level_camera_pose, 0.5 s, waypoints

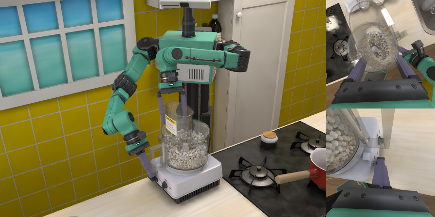R -71 820 1072, 42 82 -40, -81 15 -56, 0. L 21 617 1129, 9 90 -42, -98 0 -21, 70. Camera 897, -1 45 89, 100 3 0
R482705518542582460419515444000 L505654532509590458402500479070

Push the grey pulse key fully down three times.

R482701518542582461419515443000 L505654532509591459402500479067
